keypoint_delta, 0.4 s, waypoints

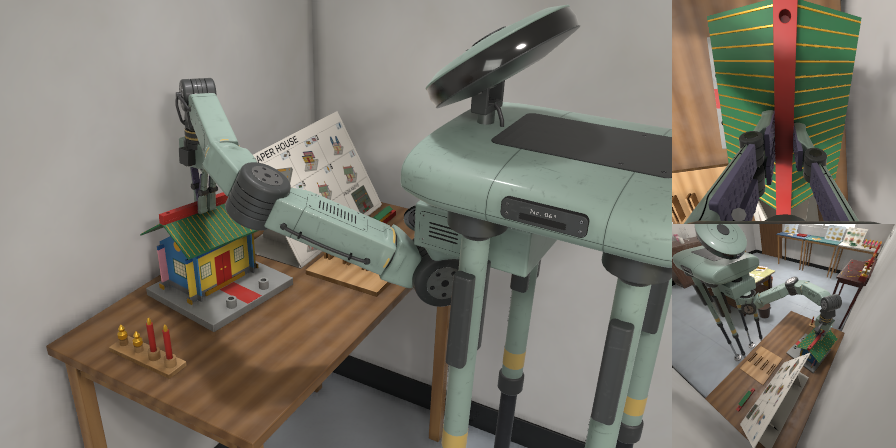R -308 674 1436, -5 100 -5, -76 0 65, 16. Base. Camera 893, -1 45 89, 100 1 0

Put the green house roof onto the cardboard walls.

R495507494505501514512501508 B500500500
